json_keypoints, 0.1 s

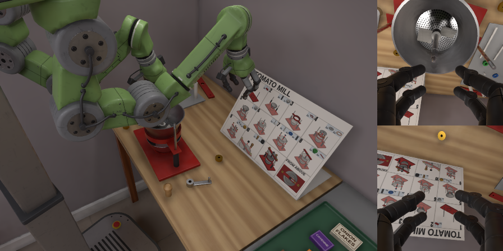R 524 -303 302, 31 0 -95, 0 100 0, 43, tips 19 -29 146, 18 30 146, -18 30 146, -18 -30 146. L 376 -85 260, 33 -4 -94, 13 99 1, 43, tips 18 30 147, 18 -30 147, -18 -30 147, -18 30 146. Base. Camera -143 -701 794, 55 52 -65, 69 -73 0
{"right": {"points": [486.5, -303.5, 416.6, 523.6, -335.1, 302.4, 523.8, -271.6, 302.6], "thumb": [18.5, -29.5, 146.2], "index": [18.4, 30.0, 146.4], "middle": [-18.4, 30.0, 146.3], "ring": [-18.4, -29.6, 146.3]}, "left": {"points": [336.4, -80.8, 373.2, 380.4, -54.0, 260.3, 372.1, -116.9, 259.9], "thumb": [18.4, 29.7, 146.6], "index": [18.4, -29.8, 146.5], "middle": [-18.4, -29.9, 146.7], "ring": [-18.4, 29.8, 146.4]}, "base": [0.0, 0.0, 0.000]}

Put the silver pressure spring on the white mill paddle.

{"right": {"points": [486.4, -303.0, 416.7, 523.6, -334.7, 302.6, 523.8, -271.2, 302.6], "thumb": [18.5, -30.2, 146.4], "index": [18.4, 30.3, 146.4], "middle": [-18.4, 30.4, 146.4], "ring": [-18.4, -30.5, 146.4]}, "left": {"points": [365.1, -49.6, 376.7, 407.4, -19.8, 263.8, 402.8, -83.6, 263.3], "index": [18.4, -30.3, 147.2], "middle": [-18.4, -30.0, 146.6], "ring": [-18.4, 29.5, 147.1]}, "base": [-0.1, 0.0, 0.000]}
